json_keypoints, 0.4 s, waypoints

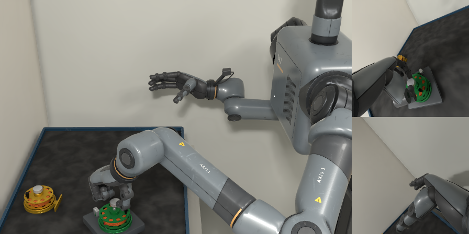R 422 -244 166, 81 58 -6, 58 -79 21, 96, tips 17 -13 122, 29 106 123, 6 107 125, -18 107 121. L 561 182 76, 0 1 -100, -75 67 0, 9, tips 17 -28 108, 25 -61 110, 6 -45 63, -14 -43 56. Base. Camera 471 1053 783, -6 -87 -48, -100 6 0
{"right": {"points": [324.5, -313.6, 173.8, 388.7, -198.5, 153.8, 455.6, -290.0, 178.4], "thumb": [16.8, -12.7, 121.9], "index": [29.1, 106.0, 123.5], "middle": [5.6, 107.0, 124.6], "ring": [-18.0, 106.8, 121.1]}, "left": {"points": [560.1, 181.1, 196.3, 549.9, 191.3, 76.3, 571.2, 172.3, 76.3], "thumb": [17.4, -28.0, 107.9], "index": [25.2, -61.3, 109.6], "middle": [5.6, -44.9, 63.3], "ring": [-13.6, -43.1, 56.4]}, "base": [0.0, 0.0, 0.000]}

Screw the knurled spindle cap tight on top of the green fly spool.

{"right": {"points": [324.5, -313.7, 173.8, 388.6, -198.6, 153.8, 455.6, -290.1, 178.5]}, "left": {"points": [561.3, 181.0, 191.5, 554.3, 188.5, 71.5, 569.2, 175.1, 71.5], "thumb": [20.2, -39.3, 103.6], "index": [24.2, -49.4, 102.7], "middle": [5.6, -44.9, 63.2], "ring": [-13.5, -43.2, 56.4]}, "base": [-0.1, 0.0, 0.000]}
